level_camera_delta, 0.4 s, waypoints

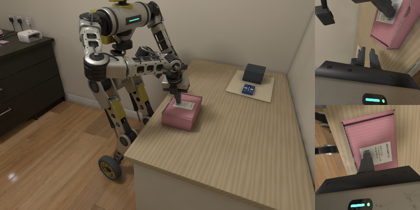R 111 521 813, 22 96 19, 92 -14 -38, 0. L 110 458 929, 84 42 -34, -39 91 16, 14. Base. Camera 600, 1 56 83, 100 -2 0

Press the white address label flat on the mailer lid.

R481452470500500500521 L500500499500500500516 B500500500
